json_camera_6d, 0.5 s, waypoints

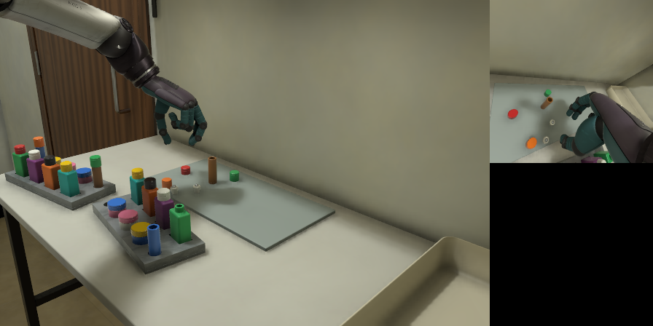R -136 -52 928, 0 93 37, 100 0 2, 36, tips 15 21 124, 23 72 125, 7 73 125, -10 40 66, -21 39 59. Base. Camera 430, 1 -93 -37
{"arm": {"position": [-0.136, -0.052, 0.928], "rotation": [-0.021, -0.367, 0.930, 1.000, -0.004, 0.021], "gripper": 0.036, "thumb": [0.015, 0.021, 0.124], "index": [0.023, 0.072, 0.125], "middle": [0.007, 0.073, 0.125], "ring": [-0.010, 0.040, 0.066], "little": [-0.021, 0.039, 0.059]}, "base": [0.000, 0.000, 0.000]}

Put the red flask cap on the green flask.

{"arm": {"position": [-0.144, -0.033, 1.054], "rotation": [-0.156, -0.367, 0.917, 0.988, -0.054, 0.147], "gripper": 0.036, "thumb": [0.015, 0.021, 0.124], "index": [0.023, 0.072, 0.125], "middle": [0.007, 0.072, 0.125], "ring": [-0.010, 0.040, 0.066], "little": [-0.021, 0.040, 0.059]}, "base": [0.000, 0.000, 0.000]}
